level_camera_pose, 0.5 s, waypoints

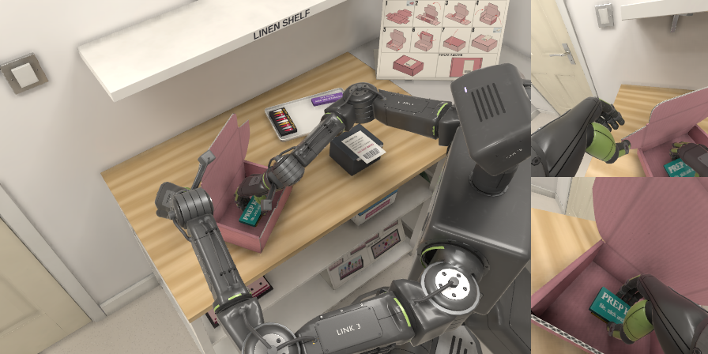R -92 1037 751, 1 100 0, -92 0 38, 44, tips 15 18 124, 21 77 125, 4 77 125, -12 77 122, -28 73 110. L -226 830 635, 20 86 46, 92 1 -40, 28, tips 15 -26 124, 21 -69 125, 4 -69 125, -13 -69 121, -27 -70 109. Base. Camera 1846, -4 77 64, 100 6 0
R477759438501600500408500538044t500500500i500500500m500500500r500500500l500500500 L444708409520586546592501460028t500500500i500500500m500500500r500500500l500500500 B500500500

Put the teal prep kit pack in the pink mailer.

R477759438501600500408500538029t500507499i500496500m500497500r500499500
